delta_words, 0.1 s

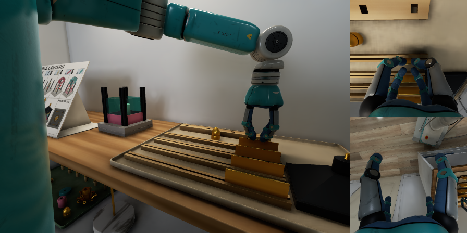R 369 -65 -113, 0 100 0, -15 0 99, 126, tips 0 -73 123, 72 0 123, 0 72 123, -72 0 123. L 213 132 382, 0 100 0, 96 0 28, 17, tips 0 16 123, 15 0 123, 0 -15 123, -15 0 123. Base. Head 51 12. Camera 985, 0 21 98, 100 0 0

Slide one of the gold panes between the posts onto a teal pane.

R right 0 L down 14 away 1 tipaway 0 close 9t500496500i496500500m500505500r505500500 B500500500
